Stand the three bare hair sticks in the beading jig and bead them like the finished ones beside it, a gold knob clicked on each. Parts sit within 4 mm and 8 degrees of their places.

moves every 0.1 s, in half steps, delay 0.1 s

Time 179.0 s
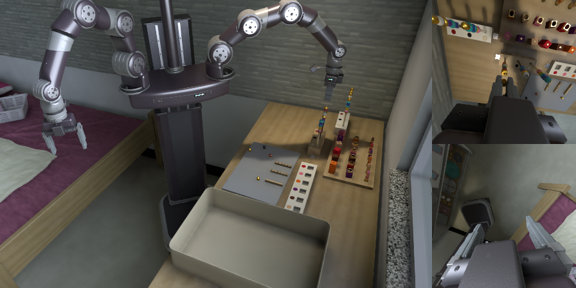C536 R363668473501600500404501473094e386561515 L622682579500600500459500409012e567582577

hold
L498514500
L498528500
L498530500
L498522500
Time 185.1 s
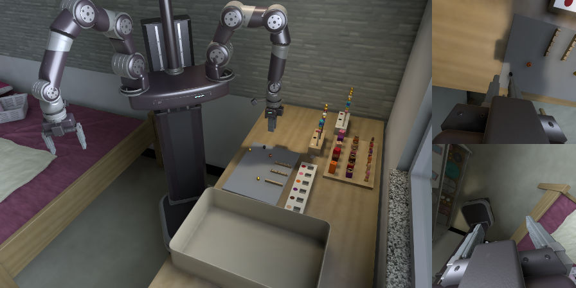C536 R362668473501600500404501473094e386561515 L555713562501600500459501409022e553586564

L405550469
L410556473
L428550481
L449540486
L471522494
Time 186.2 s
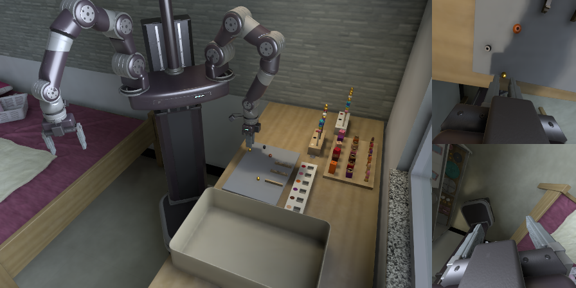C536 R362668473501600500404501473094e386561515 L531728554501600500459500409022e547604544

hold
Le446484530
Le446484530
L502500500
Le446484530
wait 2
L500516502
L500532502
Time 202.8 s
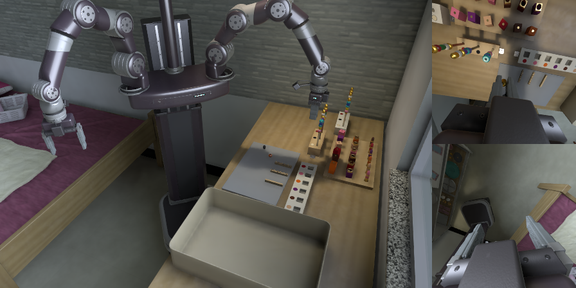C536 R362668473501600500404501473094e386562515 L599683542500600500459500409012e555573555

L559494538
L532498522
hold
hold
hold
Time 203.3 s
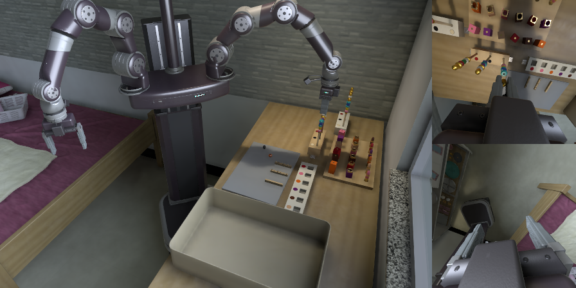C536 R362668473501600500404501473094e386562515 L610682549500600500459500409012e560577560

hold
L498498502
hold
L496498500
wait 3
L500514502
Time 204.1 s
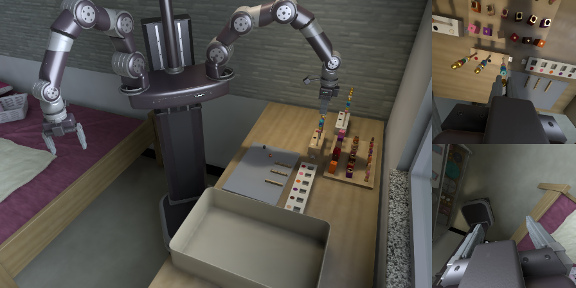C536 R362668473501600500404501473094e387562515 L609682549500600500459501409012e560577560

L500530502
L498532502
L500520502
L498512502
L498510502
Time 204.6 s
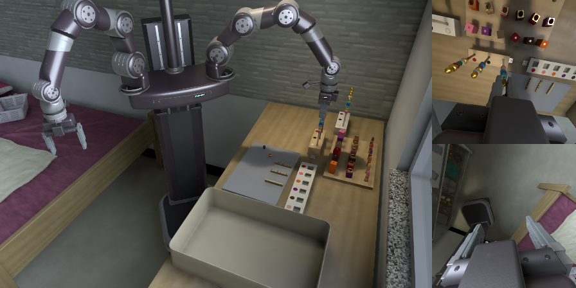C536 R362668473501600500404501473094e387562515 L609687549500600501459500409012e562581559

L498508500
L498508500
hold
hold
hold
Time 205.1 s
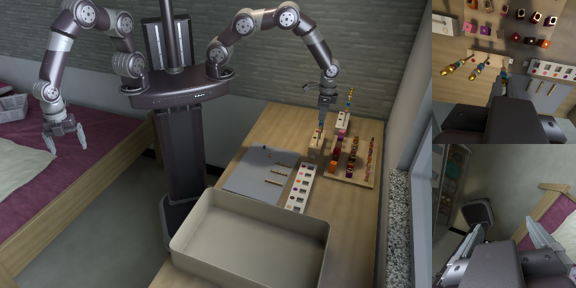C536 R362668473501600500404501473094e387562515 L609690549500600500459501409012e563582559

L500498506
L503500510
L503508508
L500514504
L498518502
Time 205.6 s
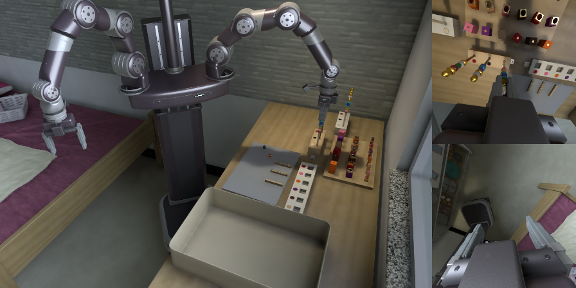C536 R362668473501600500404501473094e387562515 L610691550500600500459500409012e563583560

L496522500
L496524500
hold
hold
hold
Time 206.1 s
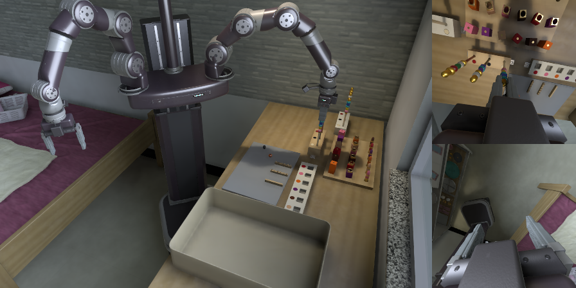C536 R362668473501600500404501473094e386562515 L610691550501600500459501409012e564584560

hold
L496510502
L496500502
L496494504500500500500
L494492504500500498500
L494490504
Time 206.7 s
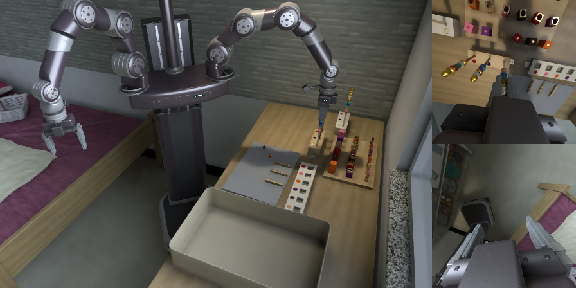C536 R363668473500600500404501473094e387562515 L610691550501600500459501409012e563583560

L496492502502500498500
hold
hold
L498504504
L500508504
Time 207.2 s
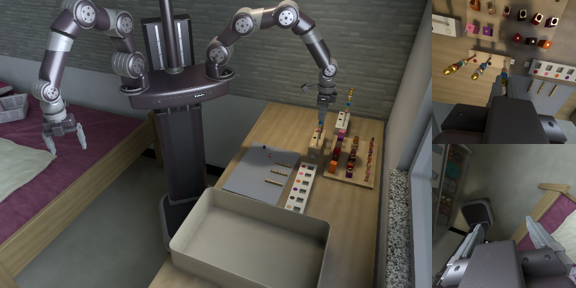C536 R362668473501600500404501473094e387562515 L609690550502600500459501409012e562581560

L504508502
L508502499
hold
hold
hold
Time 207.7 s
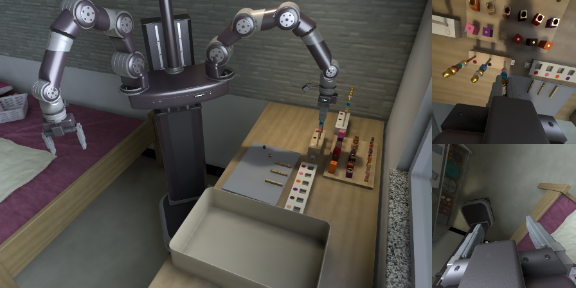C536 R362668473501600500404501473094e386562515 L610691550502600501459501409012e563583560

L500502502500500498510
L500502502500500498503
hold
hold
L498496500500500500503
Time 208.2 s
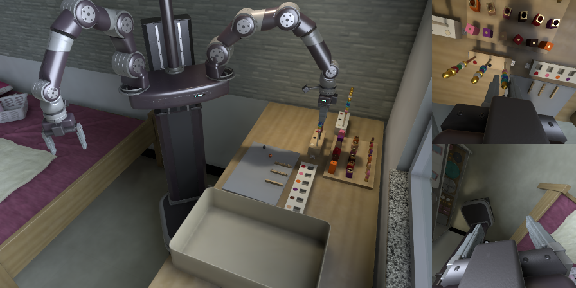C536 R362668473501600500404501473094e387562515 L610691550502600501459501409021e563583560

hold
hold
hold
L496498504
L475492514
L454482528500500500540
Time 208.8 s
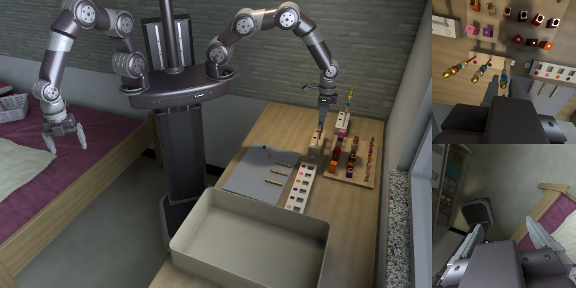C536 R362668473501600500404501473094e387562515 L610691551502600501459501409025e563583560

L448462548500500500540
L455446566500500502540
L466438575500500504529
L474440574
L481450562500500504500
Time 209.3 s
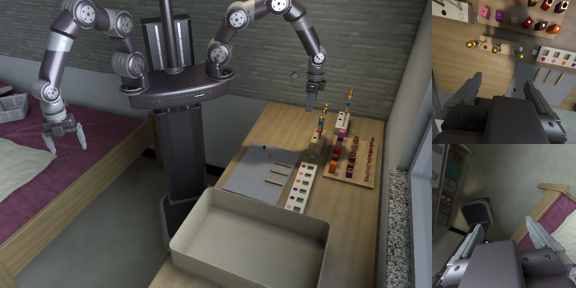C536 R362668473501600500404501473094e387562515 L599680565502600500459501409094e555570568

L487464543
L494480525
L497492508
hold
L500498500
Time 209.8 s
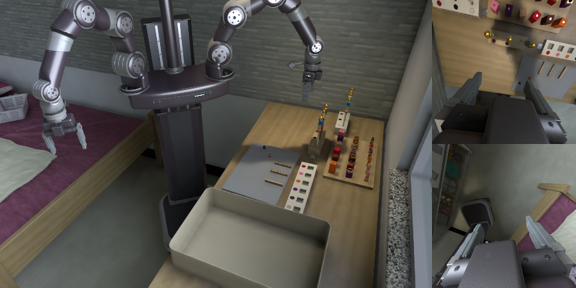C536 R362668473501600500404501473094e387562515 L596674572500600500459500409094e550565573

hold
hold
L512506479500500500460
L525514454500500500460
L537522433500500500460
L544528422498500500463
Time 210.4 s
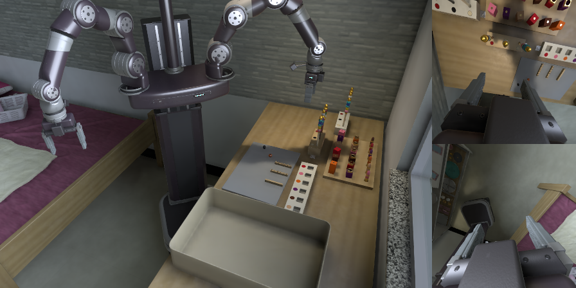C536 R362668473501600500404501473094e387562515 L599675568500600501459500409064e552567571

L543538427
L533544439
L519544462500500498500
L509536483
L502532496
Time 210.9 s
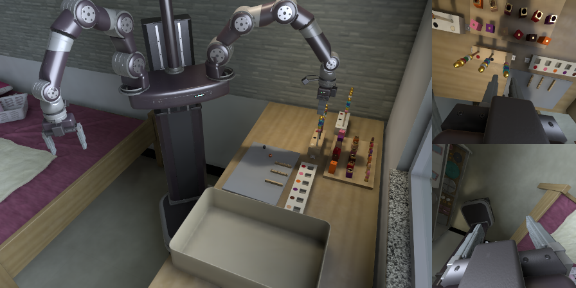C536 R363668472501600500404501473094e387562515 L608685552499600501459500409027e561578561

L498526500
L498516500
hold
hold
L498498502500500500473
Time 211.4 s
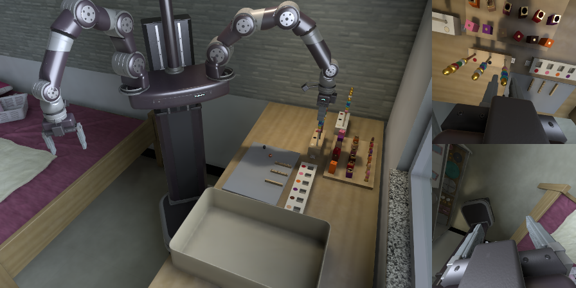C536 R362668473501600500404501473094e387562515 L609691551500600500459500409027e563582560

hold
hold
hold
hold
L500496498500500498500
L502492496500500494500
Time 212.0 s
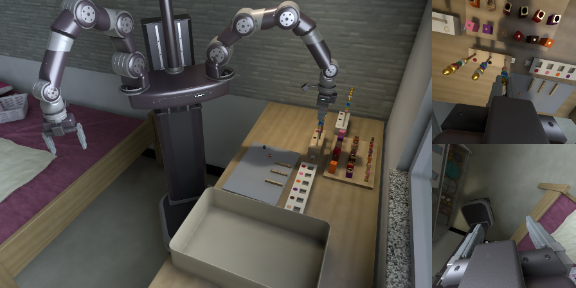C536 R362668473501600500404501473094e387562515 L609691551500600500459500409012e563582560

hold
L500492500
hold
hold
hold
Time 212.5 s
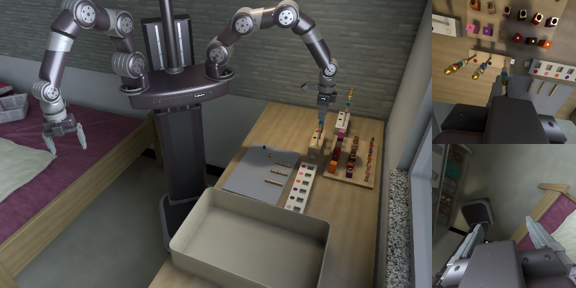C536 R362668473501600500404501473094e387562515 L609689550502600500459501409012e562581560

L498504502
L500508502
L504506500
L508500497
hold
hold
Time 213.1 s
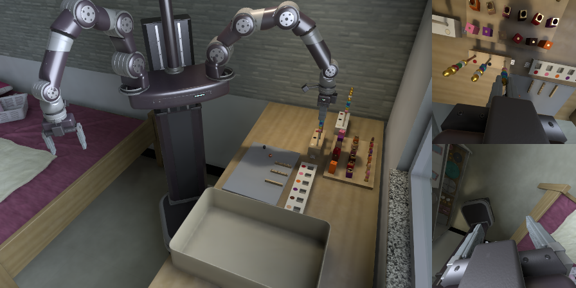C536 R362668473501600500404501473094e386562515 L610691550502600500459501409012e563582560

L500500502
L500500502500500500510
L500500502500500500503
hold
hold
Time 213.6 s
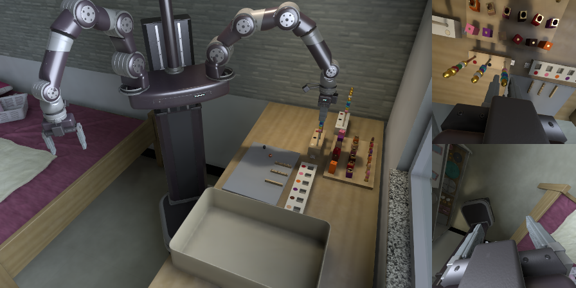C536 R362668473501600500404501473094e386562515 L610691550502600500459501409020e563583560

L498498500500500498510
hold
L498498502500500500500
hold
L494496504
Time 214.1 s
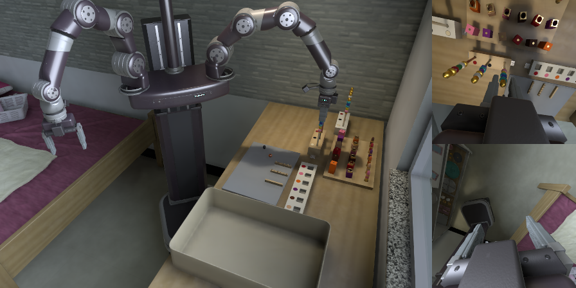C536 R362668473501600500404501473094e387562515 L610691550502600500459501409025e563583560

L475490512
L454480526500500500540
L448464548500500500540
L455448566500500502540
L466440577500500504529
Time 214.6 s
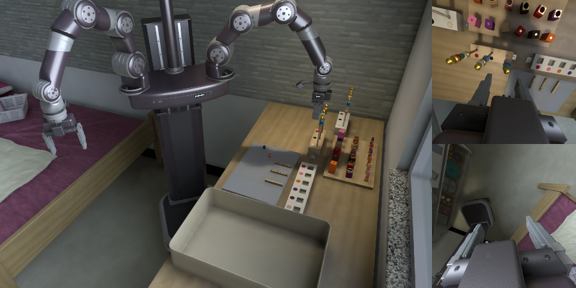C536 R362668472500600500404500473094e387562515 L603687555503600500459501409065e559576563

L474440576
L481452562
L487466543500500502500
L492480525
hold
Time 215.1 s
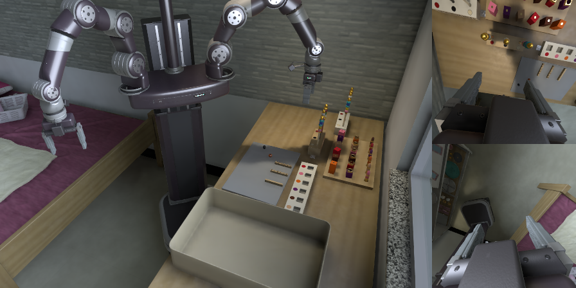C536 R362668473501600500404501473094e387562515 L597675571501600500459500409094e551565573

hold
hold
hold
L529508490500500500460
L558522475500500500460
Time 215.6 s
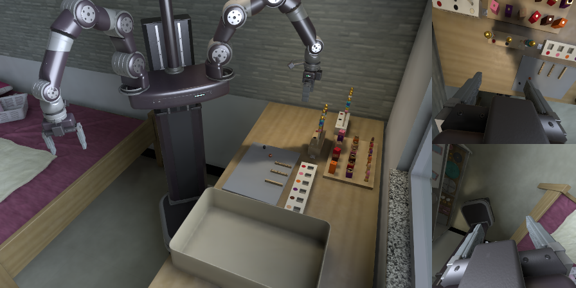C536 R362668473501600500404501473094e387562515 L596674572501600500459500409094e550565573

L582538466500500500460
L585546463500500500473
L564550473
L533550485
L510542495
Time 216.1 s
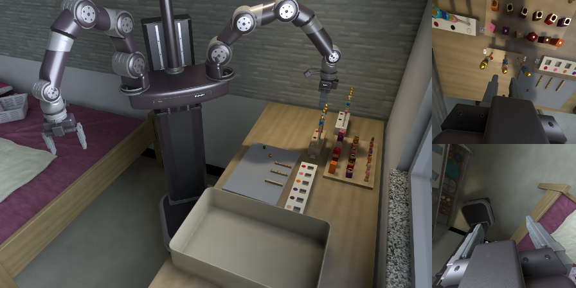C536 R363668473501600500404501473094e386562515 L614683565499600500459500409027e563579569

L500532500
L498518502
hold
hold
hold
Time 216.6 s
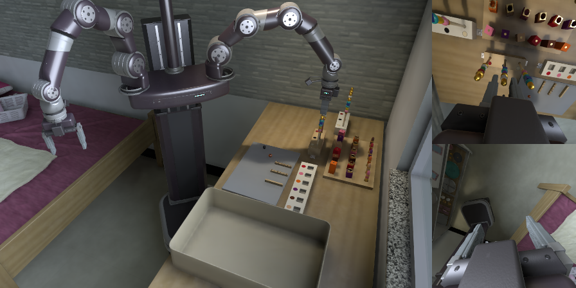C536 R362668473501600500404501473094e387562515 L615691565500600500459500409027e566585569

L498498500500500500473
hold
hold
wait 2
L498494500500500498500
L498492498500500496500
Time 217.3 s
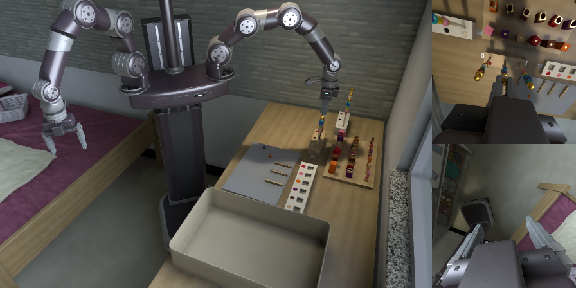C536 R362668473501600500404501473094e387562515 L615691564500600500459500409012e566585568

L498492498
L498494500500500498500
hold
hold
hold
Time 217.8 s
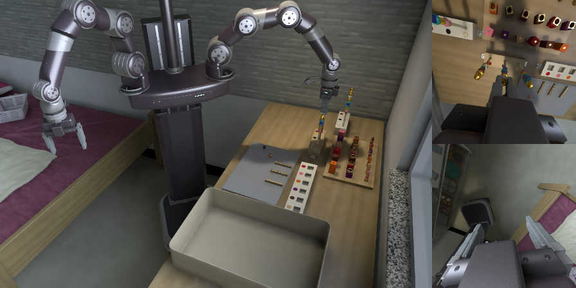C536 R362668473501600500404501473094e387562515 L615690564502600500459501409012e565584568

L498502500
L500506500
L504506500
L506502500
L504500500
L502500500
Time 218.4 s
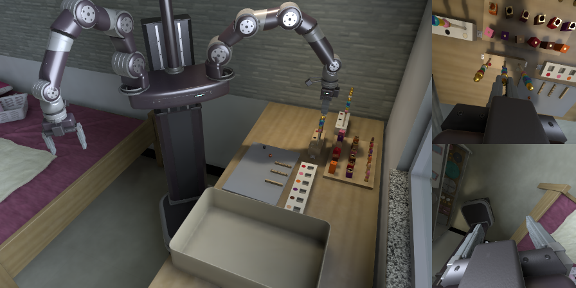C536 R362668473501600500404501473094e386562515 L616691564502600500459501409012e566585568

hold
L500500500502500498510
L500500500502500498503
hold
hold
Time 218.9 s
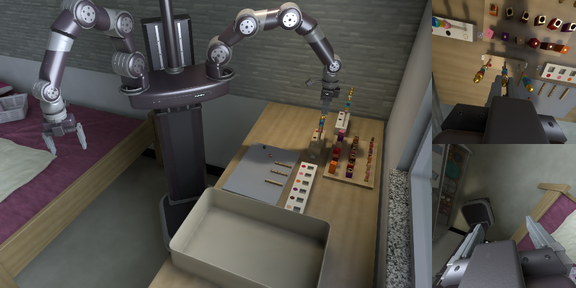C536 R362668473501600500404501473094e386562515 L617691564502600501459502409015e566585568

L498496502498500500511
hold
L498498502500500500500
hold
L494498502
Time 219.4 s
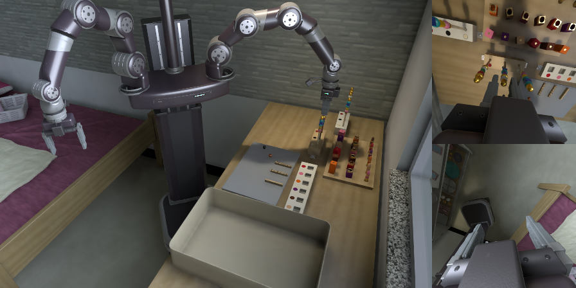C536 R362668473501600500404501473094e387562515 L616691564502600501459501409026e566585568

L479492510
L457482519500500500540
L442466527500500500540
L436450529500500502540
L440440527500500502528
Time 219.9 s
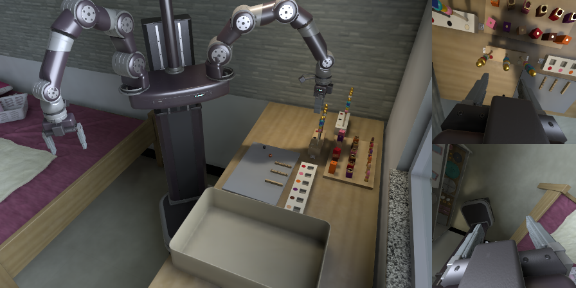C536 R363668473500600500404500473094e387562515 L608686568502600501459502409081e562579570

L446438524498500504500
L457448519
L469462514
L485480507
L494492502
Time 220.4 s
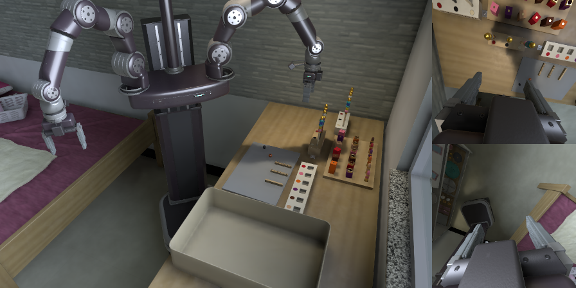C536 R362668473501600500404501473094e387562515 L596674572501600500459500409094e551565573

hold
hold
hold
hold
hold
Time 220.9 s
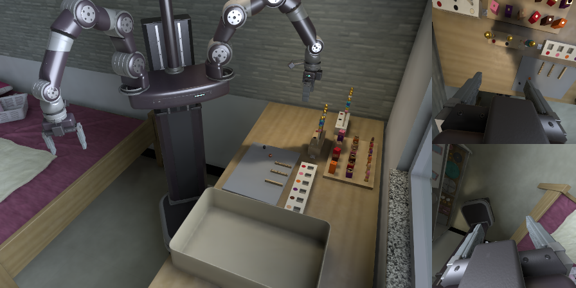C536 R362668473501600500404501473094e387562515 L596674572500600500459500409094e550565573

hold
hold
hold
hold
hold
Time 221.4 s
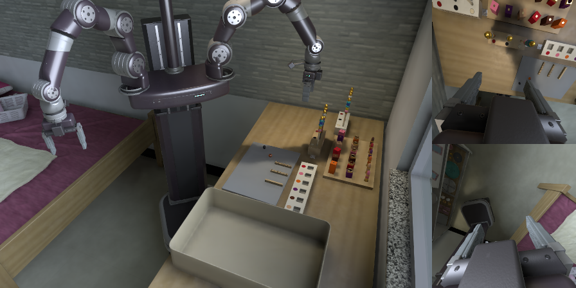C536 R362668473501600500404501473094e387562515 L596674572500600500459500409094e550565573

done
